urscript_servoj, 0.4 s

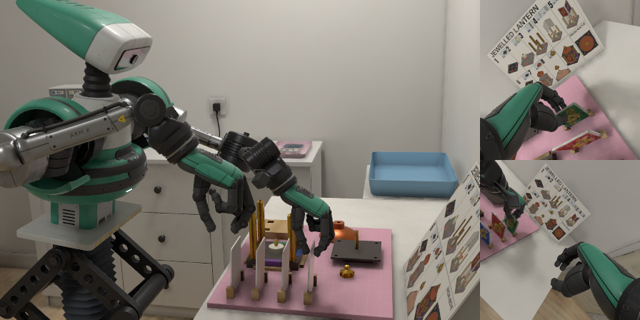R joints 76 95 -51 122 92 -68 14, 441 -345 264, 0 0 -100, 97 26 0, 24, tips 15 27 124, 23 66 125, 6 66 125, -10 40 66, -22 39 60. L joints 73 8 -70 87 30 -90 68, 550 -80 117, 0 -1 -100, -100 0 0, 8, tips 15 -36 125, 23 -59 126, 6 -58 126, -10 -40 66, -21 -39 60. Torso joints 241. Base. Camera 700 -1192 585, -25 94 -24, 97 25 -4
servoj([1.3207, 1.6563, -0.8922, 2.1232, 1.6089, -1.1836, 0.2518]) # right
rq_move(192) # right
set_thumb([0.015, 0.027, 0.124]) # right
set_index([0.023, 0.066, 0.125]) # right
set_middle([0.006, 0.066, 0.125]) # right
set_ring([-0.010, 0.040, 0.066]) # right
set_little([-0.022, 0.039, 0.060]) # right
servoj([1.2777, 0.1384, -1.2238, 1.5161, 0.5214, -1.5678, 1.1824]) # left
rq_move(235) # left
set_thumb([0.015, -0.036, 0.125]) # left
set_index([0.023, -0.059, 0.126]) # left
set_middle([0.006, -0.058, 0.126]) # left
set_ring([-0.010, -0.040, 0.066]) # left
set_little([-0.021, -0.039, 0.060]) # left
set_torso([0.241])
set_base([0.000, 0.000, 0.0000])

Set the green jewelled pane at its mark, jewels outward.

servoj([1.3206, 1.6552, -0.8922, 2.1224, 1.6082, -1.1842, 0.2517]) # right
rq_move(191) # right
set_index([0.024, 0.067, 0.125]) # right
set_ring([-0.010, 0.040, 0.067]) # right
set_little([-0.021, 0.039, 0.060]) # right
servoj([1.2730, 0.1383, -1.2275, 1.5137, 0.5162, -1.5617, 1.1843]) # left
rq_move(255) # left
set_thumb([0.015, -0.041, 0.124]) # left
set_index([0.024, -0.050, 0.126]) # left
set_middle([0.006, -0.054, 0.125]) # left
set_little([-0.021, -0.039, 0.059]) # left
set_base([0.000, 0.000, -0.0001])
